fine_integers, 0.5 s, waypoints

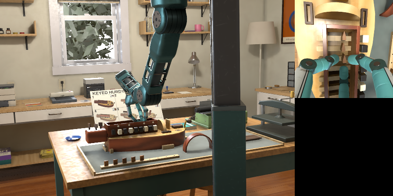R 295 -438 142, -31 4 -95, -3 100 5, 19, tips 0 -20 153, 16 9 152, -13 7 152. Base. Camera -16 1230 503, 16 -98 -14, -99 -16 -3
29511,-43845,14240,476,-28269,-711,1860,0,-1991,15296,1580,912,15198,-1269,733,15177,0,0,0

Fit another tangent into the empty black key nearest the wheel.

27564,-32722,17502,709,-28726,-858,1977,0,-1816,15230,1558,873,15176,-1618,861,15274,-9,1,-5
